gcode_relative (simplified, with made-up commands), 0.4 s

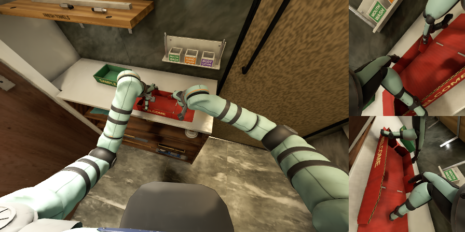R 543 11 830, 23 -5 -97, 73 67 14, 61, tips 13 -10 103, 13 90 103, 5 37 63. L 554 148 832, -4 1 -100, -98 20 4, 81, tips 13 30 90, 18 -109 90, 4 -109 93. Base. Camera 176 6 1283, 54 4 -84, 6 -100 -1

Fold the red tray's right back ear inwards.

T1 G91 G1 X2.1 Y0.9 Z0.8 A-0.6 B-0.2 C-0.2 S61.6
T2 M100 (thumb) -1.3 -0.8 -0.1
T2 M100 (index) 0.1 -1.1 -0.3
T2 M100 (middle) 0.1 1.1 0.6
